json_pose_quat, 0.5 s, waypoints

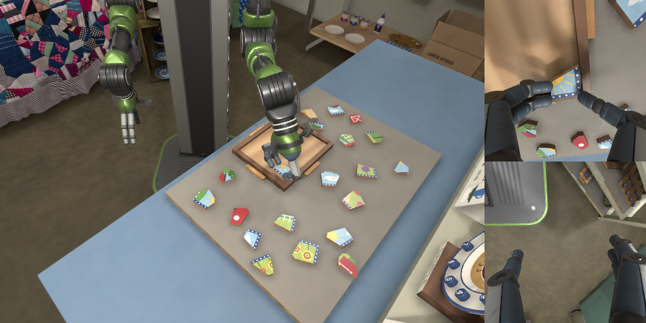R 237 -196 714, 24 4 -97, 96 12 24, 126, tips 0 -75 146, 12 74 147, -12 74 147. L 502 303 850, 0 0 -100, 84 54 0, 33, tips 0 26 129, 12 -25 131, -12 -25 131. Base. Camera 1028 188 1496, -65 1 -76, -3 100 5
{"right": {"position": [0.237, -0.196, 0.714], "rotation": [0.078, 0.658, 0.743, 0.093], "gripper": 0.126, "thumb": [0.000, -0.075, 0.146], "index": [0.012, 0.074, 0.147], "middle": [-0.012, 0.074, 0.147]}, "left": {"position": [0.502, 0.303, 0.850], "rotation": [0.001, -0.482, -0.876, -0.001], "gripper": 0.033, "thumb": [0.000, 0.026, 0.129], "index": [0.012, -0.025, 0.131], "middle": [-0.012, -0.025, 0.131]}, "base": [0.000, 0.000, 0.000]}

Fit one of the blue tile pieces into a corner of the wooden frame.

{"left": {"position": [0.505, 0.303, 0.839], "rotation": [0.000, -0.482, -0.876, -0.001], "gripper": 0.018, "thumb": [0.000, 0.015, 0.124], "index": [0.012, -0.016, 0.127], "middle": [-0.012, -0.016, 0.127]}}
